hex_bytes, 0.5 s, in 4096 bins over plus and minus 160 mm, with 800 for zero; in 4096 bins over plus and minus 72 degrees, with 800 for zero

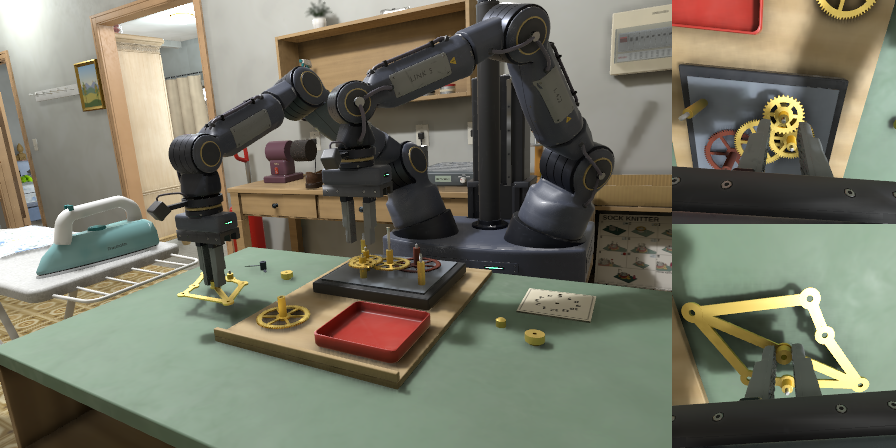R -242 265 799, 0 100 0, -84 0 54, 15. L 26 203 781, 0 100 0, -85 0 53, 26. Base. Camera 311, -2 22 97, 100 8 0

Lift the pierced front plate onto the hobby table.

8088118A9800800800FFC7FC7FE7FE800800800C34800800800
